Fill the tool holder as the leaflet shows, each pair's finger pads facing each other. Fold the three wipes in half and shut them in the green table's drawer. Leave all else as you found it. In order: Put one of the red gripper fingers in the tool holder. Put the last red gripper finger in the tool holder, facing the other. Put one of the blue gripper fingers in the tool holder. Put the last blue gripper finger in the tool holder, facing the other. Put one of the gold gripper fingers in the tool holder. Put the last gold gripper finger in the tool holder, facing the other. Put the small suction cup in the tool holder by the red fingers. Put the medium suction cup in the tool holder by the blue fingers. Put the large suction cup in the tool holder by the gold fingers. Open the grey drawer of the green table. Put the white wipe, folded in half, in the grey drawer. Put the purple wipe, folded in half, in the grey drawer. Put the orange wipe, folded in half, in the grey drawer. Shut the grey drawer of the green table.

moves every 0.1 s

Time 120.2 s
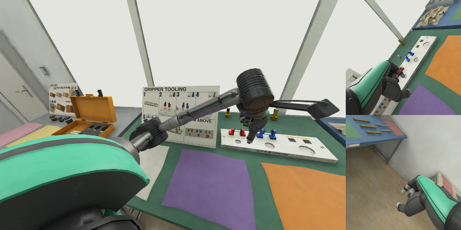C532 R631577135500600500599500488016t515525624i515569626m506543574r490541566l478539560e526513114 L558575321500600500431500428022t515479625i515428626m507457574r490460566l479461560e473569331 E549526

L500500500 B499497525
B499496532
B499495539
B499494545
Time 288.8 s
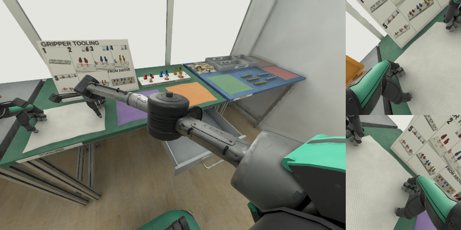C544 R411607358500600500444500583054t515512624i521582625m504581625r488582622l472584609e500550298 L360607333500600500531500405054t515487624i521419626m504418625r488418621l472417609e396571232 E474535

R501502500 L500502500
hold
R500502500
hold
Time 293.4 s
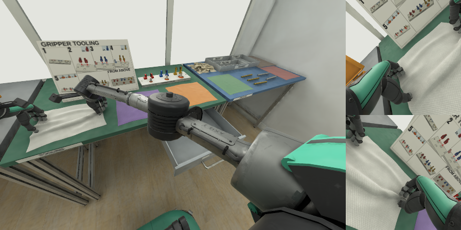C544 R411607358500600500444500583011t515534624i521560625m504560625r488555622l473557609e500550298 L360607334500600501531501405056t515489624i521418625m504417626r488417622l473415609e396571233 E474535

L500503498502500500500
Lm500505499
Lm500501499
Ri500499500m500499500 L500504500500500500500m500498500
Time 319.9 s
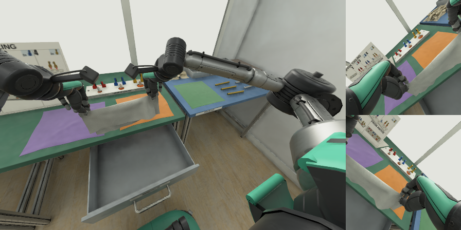C544 R483569346496600509445490583000t515541623i519556625m503555625r488550622l472551609e584538313 L433569321496599509530510405000t515466623i520452625m503455624r487453622l473452609e402575238 E474535

hold
hold
E504502
E521509
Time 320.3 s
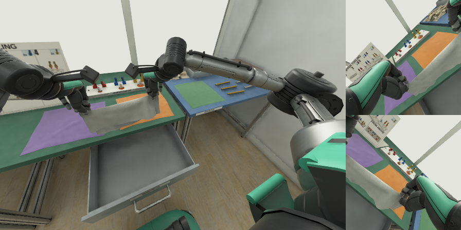C544 R484569346496600509446490583000t515541623i519556625m503555625r488550622l472551609e584537312 L433569322496599509529510405000t515466623i520452625m503455624r487453622l473452609e402575239 E475536

E549522
E574533
E583537
E569531
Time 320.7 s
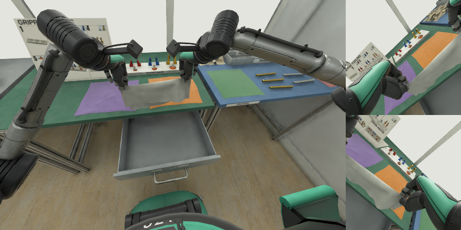C553 R519566347499600510471490595000t515541623i519556625m503555625r488550622l472551609e605534287 L463566338498599510501510401000t515466623i520452625m503455624r487453622l473452609e410572267 E491543

hold
hold
hold
hold
hold
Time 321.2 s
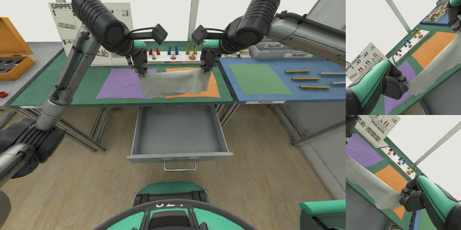C555 R530565345500600510481490598000t515541623i519556625m503555625r488550622l472551609e610533276 L474565342499599510491510401000t515466623i520452625m503455624r487453622l473452609e414571277 E497546

hold
hold
R501501495 L502501495
R503503489501500500500 L504504490501500500500
R506505483502501500500 L505506484502501500500
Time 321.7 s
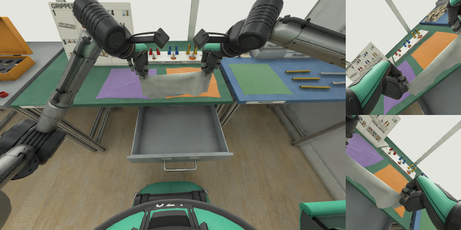C555 R531566343500599510481490598000t515541623i519556625m503555625r488550622l472551609e612534275 L475566340500599511491511401000t515466623i520452625m503455624r487453622l473452609e414572276 E497546

R508507480503501500500 L507508481503501500500
R507511482 L506513484503501500500
R505516486502501500500 L505517489
R504520492 L503521493501500501500
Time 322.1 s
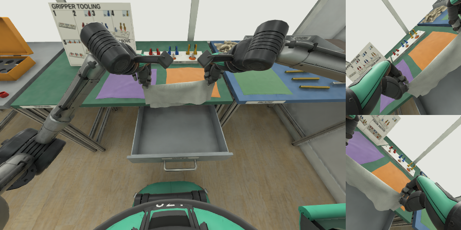C555 R534572335500599515483485597000t515541623i519556625m503555625r488550622l472551609e616535269 L478573333500599515489514402000t515466623i520452625m503455624r487453622l473452609e412576271 E497546

R503523495501500500500 L502523496501500501500
R503524497 L502524497502500500500
R503524497502500500500 L502524497
R502524497 L502524498501500500500
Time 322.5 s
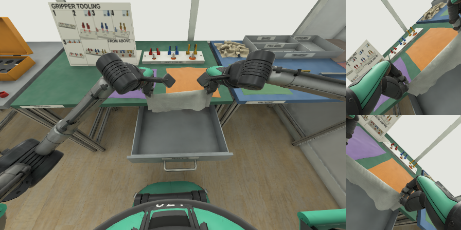C555 R535582334500599517483483597000t515541623i519556625m503555625r488550622l472551609e618539266 L479583332499599517490517402000t515466623i520452625m503455624r487453622l473452609e410580266 E497546

R501524498 L501523499
R501525500 L500524500
R500525501e500505500 L500524501
R500525500 L499524501
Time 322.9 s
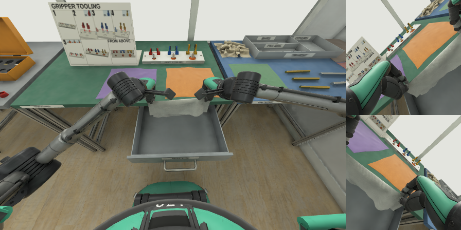C555 R535593334500599517483483597000t515541623i519556625m503555625r488550622l472551609e618542265 L479593332499599517490517402000t515466623i520452625m503455624r487453622l473452609e408583261 E497546

R500523501 L500524500
R501524500 L500524500
R501523500 L500523501e495502492
R501520500 L499519501
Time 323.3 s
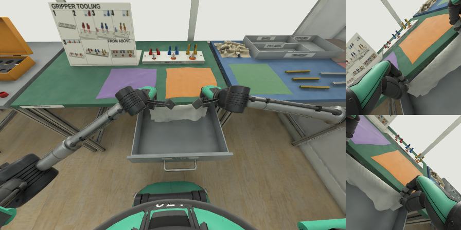C555 R535603335500599517483483597000t515541623i519556625m503555625r488550622l472551609e617546266 L479604333499599517490517402000t515466623i520452625m503455624r487453622l473452609e407585257 E497546

R500514500 L499513501
R500507500
L500501499
hold
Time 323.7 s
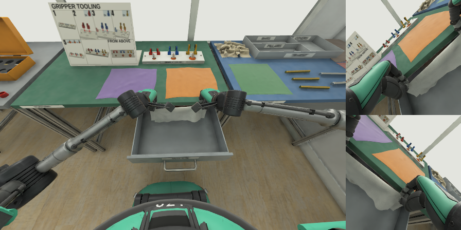C555 R535606335500599517483483597000t515541623i519556625m503555625r488550622l472551609e616547266 L479606333499599517490517402000t515466623i520452625m503455624r487453622l473452609e407585256 E497546

hold
L500500500
hold
R500501498 L500501498
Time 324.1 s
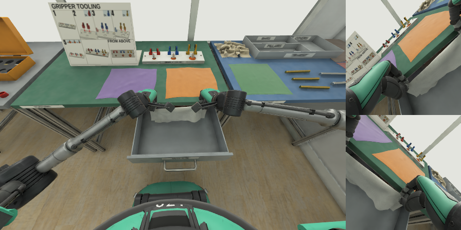C555 R535606335499599517483483597000t515541623i519556625m503555625r488550622l472551609e616547266 L479606333499599517490517402000t515466623i520452625m503455624r487453622l473452609e407585256 E497546

R500503496 L500502496
R501505493 L500505493
R501506490 L500507490
R500507489499500500500 L500507489
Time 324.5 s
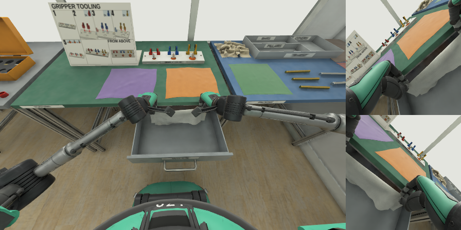C555 R535609331499599517483483597000t515541623i519556625m503555625r488550622l472551609e617548265 L479609330499599517490517402000t515466623i520452625m503455624r487453622l473452609e406586254 E497546

R500507488 L500507488499500500500
R501507489 L500507489
R501508489499500500500 L500508489499500500500
R501508489 L500508489
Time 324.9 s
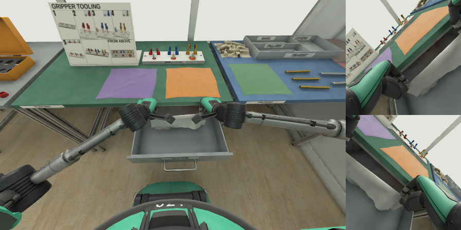C555 R536612327499599516483485597000t515541623i519556625m503555625r488550622l472551609e618549263 L479612325500599516490516402000t515466623i520452625m503455624r487453622l473452609e405587250 E497546

R500508489498500500500 L500508490498500500500
R500508490 L500509490
R500509490498500500500 L500509490498500500500
R501509490 L500509490498500500500
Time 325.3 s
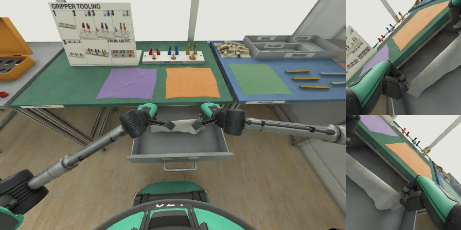C555 R536616322499599513483487598000t515541623i519556625m503555625r488550622l472551609e618550262 L479616320500599513490513401000t515466623i520452625m503455624r487453622l473452609e404588247 E497546

R501508490498500500500 L500508490498500500500
R501509490e501499499 L500508490498501500500
R501509490498500500500 L500509490
R500509490 L500510490498500500500
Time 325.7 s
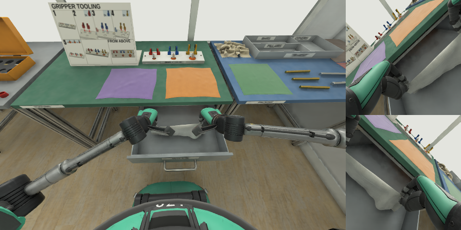C555 R536620318499599510483490598000t515541623i519556625m503555625r488550622l472551609e618550261 L479620316500599511489511401000t515466623i520452625m503455624r487453622l473452609e403588245 E497546

R500509491498500499500 L500509491
R501510491 L500510491498500500500
R501511492498500500500 L500510491
R500510492 L500510492498500500500
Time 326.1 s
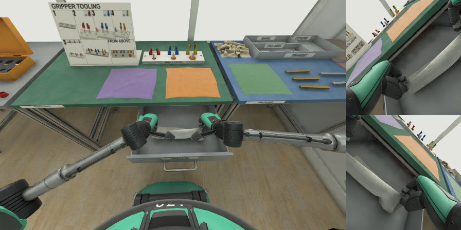C555 R536624314500600508483492598000t515541623i519556625m503555625r488550622l472551609e618551260 L480624312500600508489508401000t515466623i520452625m503455624r487453622l473452609e402589242 E497546

R500510491498500500500 L500510492
R501510491 L500511492498500501500
R501510492499500500500 L500510491e498499498
R501511492498500500500 L501510492498500500500
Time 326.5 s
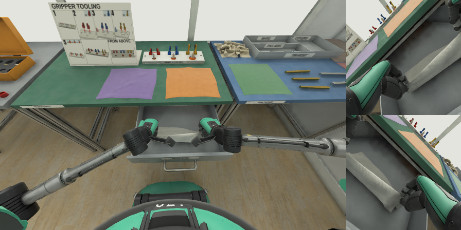C555 R536629310500600506483494598000t515541623i519556625m503555625r488550622l472551609e618553259 L480629308499600506489506401000t515466623i520452625m503455624r487453622l473452609e402589240 E497546

R500511492 L500510493
R500511493498500500500 L500511493498500500500
R500511493497500500500 L500512492498500500500
R500511493 L500511493498500500500
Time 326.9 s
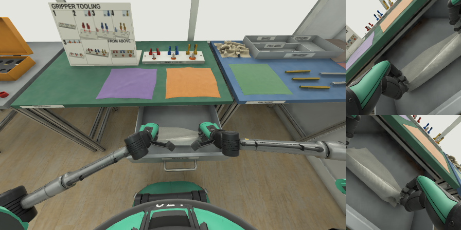C555 R536633308500600503483497599000t515541623i519556625m503555625r488550622l472551609e618555259 L480633306500600503489503401000t515466623i520452625m503455624r487453622l473452609e402589238 E497546

R501511493498500500500 L500511494498500500500
R501509494 L500509494498500500500
R500506496499500499500 L500507495
R500503498 L500504498499500500500
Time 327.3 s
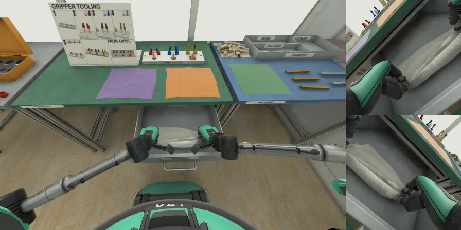C555 R536637305500600500483500599000t515541623i519556625m503555625r488550622l472551609e617556259 L480638303500600500489500401000t515466623i520452625m503455624r487453622l473452609e402590237 E497546

hold
hold
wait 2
R500497501 L499496501501500500500
R500493503502500500500 L499493503502500500500
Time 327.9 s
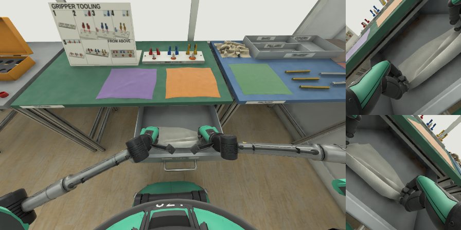C555 R536637305500600500483500599000t515541623i519556625m503555625r488550622l472551609e617556259 L480638303500600500489500401000t515466623i520452625m503455624r487453622l473452609e402590237 E497546

R500489505504500500500 L500489505504500500500
R500486507505500501500 L500486507505500500500
R500485508505500501500 L499484507505500500500
R500485508505500500500 L499485507505500500500
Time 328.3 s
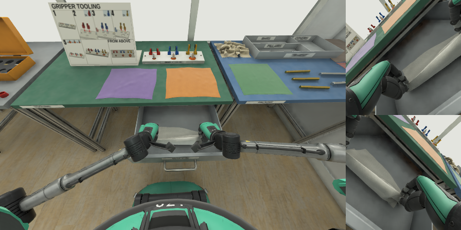C555 R536633308499600506483494598000t515541623i519556625m503555625r488550622l472551609e618555258 L480632306500600506490506401000t515466623i520452625m503455624r487453622l473452609e402589237 E497546

R500485507504500500500e502493501 L500485507505500500500
R500485507504500500500 L500485507505500501500
R500485507505500500500 L499485507504500501500
R500485507505500500500 L499485507504500500500
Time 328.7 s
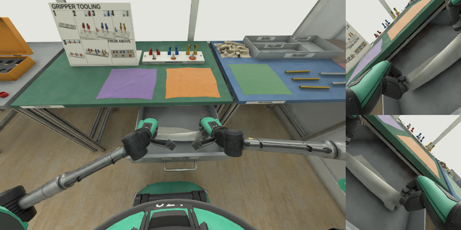C555 R536626311499599512483488598000t515541623i519556625m503555625r488550622l472551609e619553258 L480626309499599513490513401000t515466623i520452625m503455624r487453622l473452609e402589239 E497546

R500484508505500500500 L500484508505500500500
R500485508505500500500 L500485508506500500500e498497506
R500486508506500500500 L500486508506500500500
R500486509506500500500 L499486509506500500500
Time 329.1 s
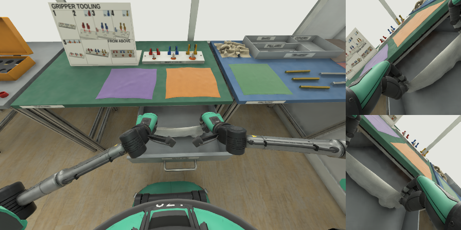C555 R536619315499598521483479596000t515541623i519556625m503555625r488550622l472551609e620551258 L480619313499598522490521403000t515466623i520452625m503455624r487453622l473452609e401588241 E497546

R500486510506500500500 L499486510506500500500
R500487510507500500500 L499487510506500501500
R499488510507500500500 L500488510507500501500
R499488510507500500500 L500487510507500500500
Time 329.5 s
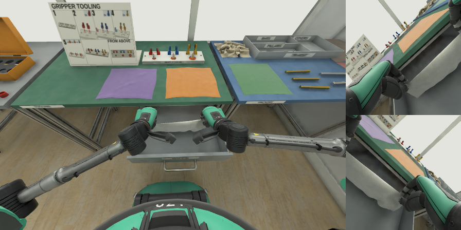C555 R536613320499595531483470594000t515541623i519556625m503555625r488550622l472551609e620551258 L479613318499595531489530405000t515466623i520452625m503455624r487453622l473452609e401588242 E497546

R500487511507500501500 L499487510507500500500
R500487510507500501500 L499487511507500500500
R500487510506500500500 L499488511507500500500
R499488510506500500500 L499488510506500501500
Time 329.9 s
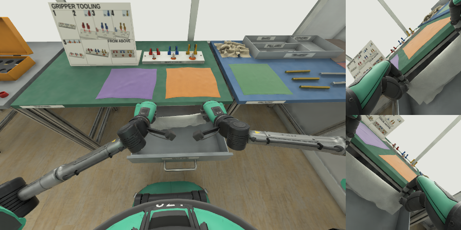C555 R536607325499592540483461590000t515541623i519556626m503555625r488550622l472551609e620550258 L479607323499592540490540409000t515466623i520452625m503455624r487453622l473452609e401587243 E497546

R499489511507500500500 L499488510507500501500
R500490511508500500500 L500490511508501500500
R500495512509500500500e498501504 L500495512509501500500
R500500513510500500500 L499500513510500500500
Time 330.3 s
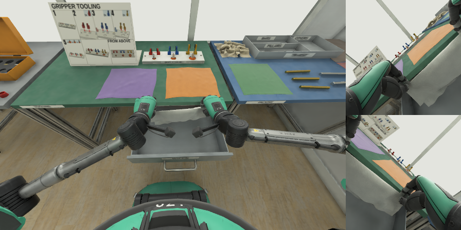C555 R535604330499587550483451585000t515541623i519556626m503556625r488550622l472551609e619551259 L479603328498586550488550414000t515466623i520452625m503455624r487453622l473452609e401587244 E497546

R499501511509500501500 L499502511509500500500
R500502508507500501500 L500501508507500500500
R500501504504500500500
R500500501
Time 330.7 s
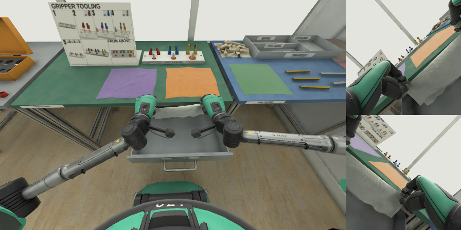C555 R535604334498581558484442580000t515542623i519556626m503556625r488550622l472551609e618553260 L479604332498581559489558419000t515466623i520452625m503455624r487453622l473452609e402588243 E497546

hold
hold
hold
L500500500
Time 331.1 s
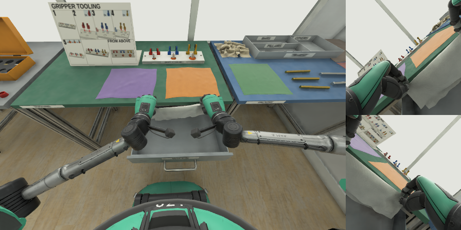C555 R535604334498581559484442580000t515542623i519556626m503556625r488550622l472551609e618553260 L479604332498581559489558419000t515466623i520452625m503455624r487453622l473452609e402588243 E497546

hold
hold
hold
hold
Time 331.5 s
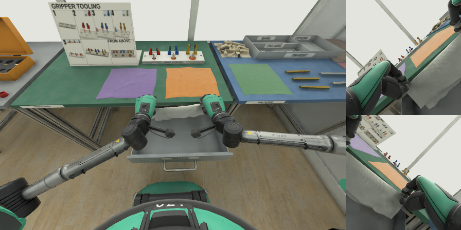C555 R535604334498581559484442580000t515542623i519556626m503556625r488550622l472551609e618553260 L479604332498581559489558419000t515466623i520452625m503455624r487453622l473452609e402588243 E497546

hold
hold
hold
hold
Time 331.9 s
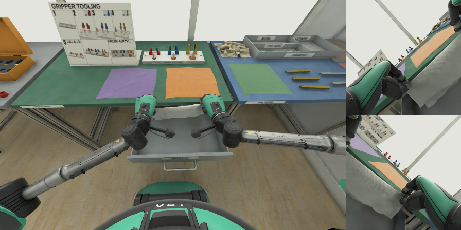C555 R535604334498581559484442580000t515542623i519556626m503556625r488550622l472551609e618553260 L479604332498581559489558419000t515466623i520452625m503455624r487453622l473452609e402588243 E497546

hold
hold
hold
hold
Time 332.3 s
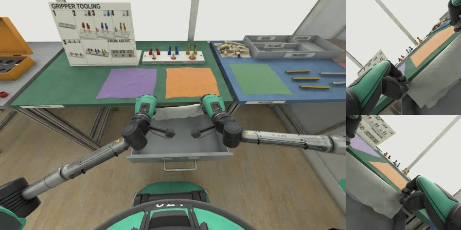C555 R535604334498581559484442580000t515542623i519556626m503556625r488550622l472551609e618553260 L479604332498581559489558419000t515466623i520452625m503455624r487453622l473452609e402588243 E497546

hold
R500502500 L499502500
R500504501 L499504501
R500506501 L500507501
R501508501 L500508501e500500501
